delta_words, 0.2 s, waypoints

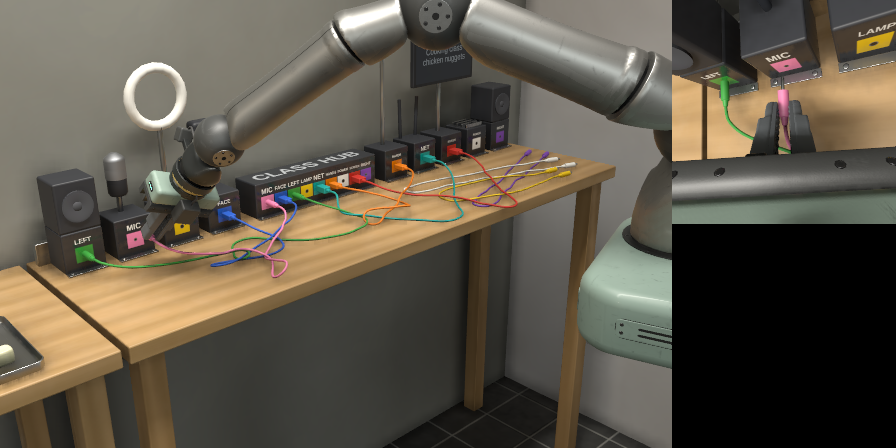R -312 436 1154, -60 74 31, 72 33 60, 9. Camera 497, -1 35 94, 100 3 0

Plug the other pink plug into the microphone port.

R left 7 down 18 away 8 ccw 1 close 9
